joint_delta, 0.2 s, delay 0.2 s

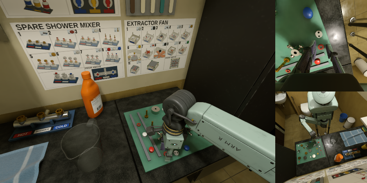R joints 111 102 -72 138 -69 93 -43, 461 -191 26, 0 0 -100, -96 29 0, 31. Torso joints 601. Base. Head -13 34. Camera 242 -21 489, 80 -19 -56, -23 -97 0

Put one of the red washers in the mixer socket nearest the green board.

R500500500501500500500484 B500500500 E501500
